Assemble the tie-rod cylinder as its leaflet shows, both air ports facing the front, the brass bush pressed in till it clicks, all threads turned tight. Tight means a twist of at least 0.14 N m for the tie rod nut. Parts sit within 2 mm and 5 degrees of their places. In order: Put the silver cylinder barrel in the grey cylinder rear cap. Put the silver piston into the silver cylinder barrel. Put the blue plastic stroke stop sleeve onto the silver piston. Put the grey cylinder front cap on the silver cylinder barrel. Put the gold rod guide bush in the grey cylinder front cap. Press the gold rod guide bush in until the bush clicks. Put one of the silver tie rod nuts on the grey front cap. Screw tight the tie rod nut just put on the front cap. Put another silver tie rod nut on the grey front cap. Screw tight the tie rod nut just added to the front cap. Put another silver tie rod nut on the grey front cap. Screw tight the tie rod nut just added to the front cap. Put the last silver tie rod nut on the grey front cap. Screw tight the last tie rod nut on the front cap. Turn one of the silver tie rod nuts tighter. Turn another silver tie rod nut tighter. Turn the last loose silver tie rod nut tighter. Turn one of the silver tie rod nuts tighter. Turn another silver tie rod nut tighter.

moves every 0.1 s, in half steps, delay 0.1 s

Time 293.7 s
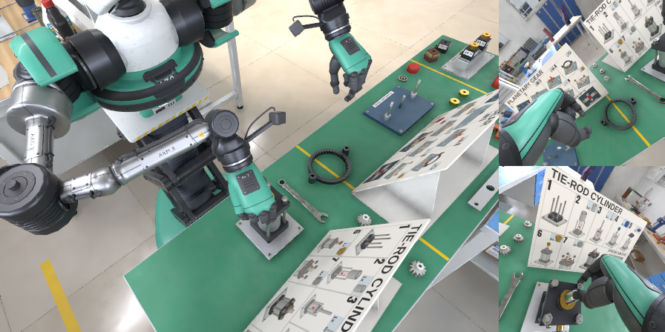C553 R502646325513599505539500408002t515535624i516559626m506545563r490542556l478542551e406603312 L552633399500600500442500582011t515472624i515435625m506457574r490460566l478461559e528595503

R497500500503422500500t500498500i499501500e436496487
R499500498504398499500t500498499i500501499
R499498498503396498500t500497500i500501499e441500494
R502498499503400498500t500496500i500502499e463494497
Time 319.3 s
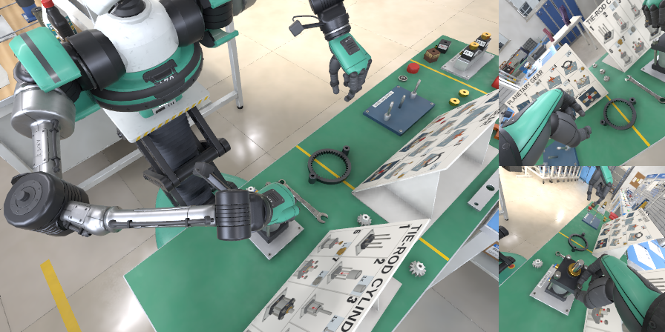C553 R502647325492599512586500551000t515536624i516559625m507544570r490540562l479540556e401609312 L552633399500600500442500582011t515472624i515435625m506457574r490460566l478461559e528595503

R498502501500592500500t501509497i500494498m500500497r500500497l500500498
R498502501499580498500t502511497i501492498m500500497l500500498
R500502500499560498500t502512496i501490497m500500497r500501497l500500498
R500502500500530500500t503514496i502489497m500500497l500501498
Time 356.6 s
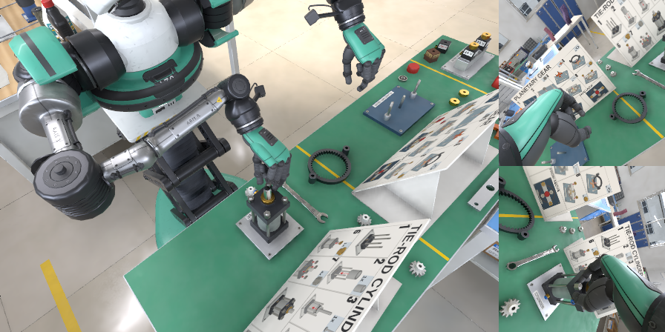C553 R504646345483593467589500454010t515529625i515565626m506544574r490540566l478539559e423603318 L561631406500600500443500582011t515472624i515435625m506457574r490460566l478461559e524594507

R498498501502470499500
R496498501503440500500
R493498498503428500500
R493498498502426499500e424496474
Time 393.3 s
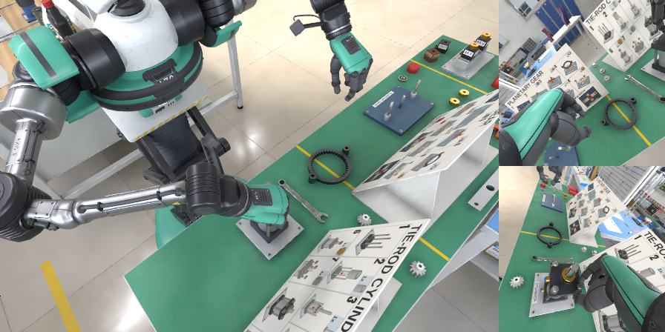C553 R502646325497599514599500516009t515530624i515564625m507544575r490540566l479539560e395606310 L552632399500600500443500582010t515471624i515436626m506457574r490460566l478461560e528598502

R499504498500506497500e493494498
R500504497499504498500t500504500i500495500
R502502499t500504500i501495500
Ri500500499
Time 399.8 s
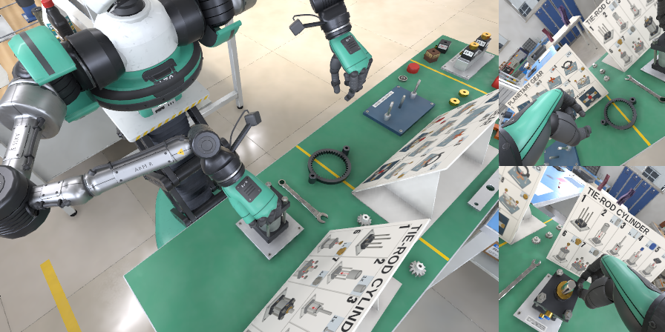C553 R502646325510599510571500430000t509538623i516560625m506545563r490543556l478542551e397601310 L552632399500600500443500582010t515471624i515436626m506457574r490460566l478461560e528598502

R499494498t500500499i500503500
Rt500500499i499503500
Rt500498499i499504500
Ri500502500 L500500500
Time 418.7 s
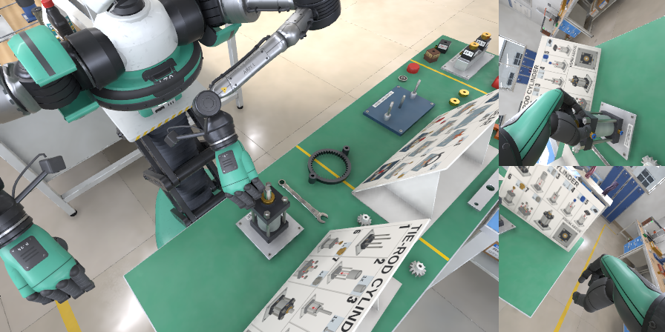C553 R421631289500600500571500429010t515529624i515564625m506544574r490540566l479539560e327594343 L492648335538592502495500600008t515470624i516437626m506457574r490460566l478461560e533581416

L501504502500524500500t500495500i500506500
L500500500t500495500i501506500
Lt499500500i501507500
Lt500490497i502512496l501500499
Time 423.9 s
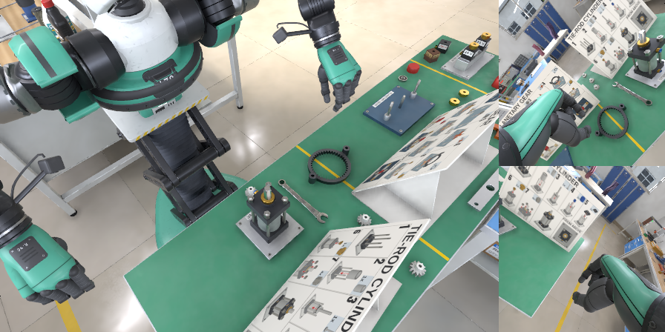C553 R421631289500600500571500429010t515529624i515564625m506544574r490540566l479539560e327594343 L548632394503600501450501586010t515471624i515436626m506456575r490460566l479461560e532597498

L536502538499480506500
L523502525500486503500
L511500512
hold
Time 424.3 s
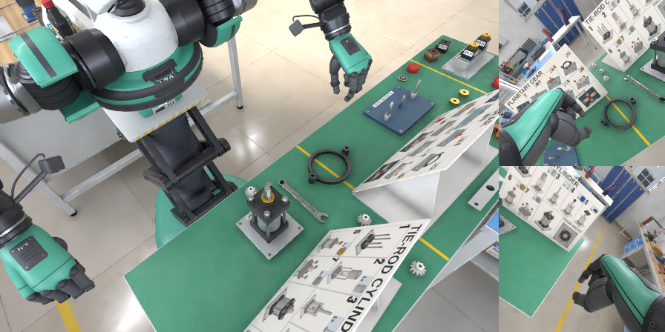C553 R421631289500600500571500429010t515529624i515564625m506544574r490540566l479539560e327594343 L552632399500600500443500582010t515471624i515436626m506456575r490460566l479461560e529600502

L500498500500500500500
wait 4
L499500498
hold
hold
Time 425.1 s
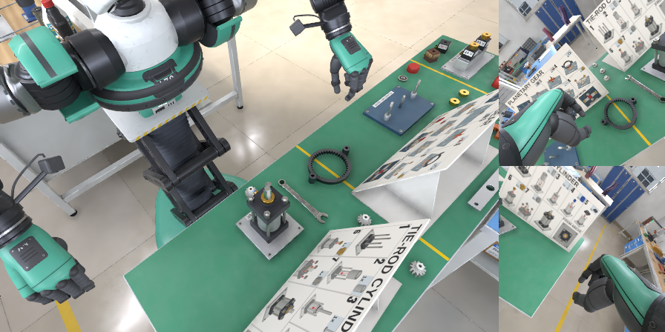C553 R421631289500600500571500429010t515529624i515564625m506544574r490540566l479539560e327594343 L552632399500600500443500582010t515471624i515436626m506456575r490460566l479461560e529599502

hold
hold
hold
hold
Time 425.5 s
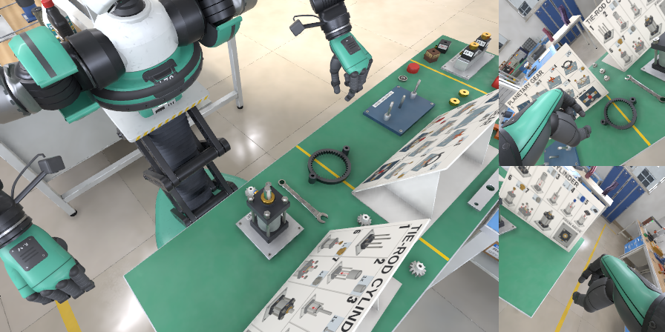C553 R421631289500600500571500429010t515529624i515564625m506544574r490540566l479539560e327594343 L552632399500600500443500582010t515471624i515436626m506456575r490460566l479461560e529599502

hold
hold
hold
hold
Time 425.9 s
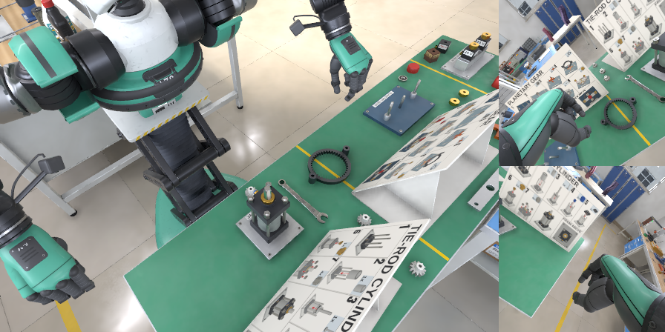C553 R421631289500600500571500429010t515529624i515564625m506544574r490540566l479539560e327594343 L552632399500600500443500582010t515471624i515436626m506456575r490460566l479461560e529599502

done
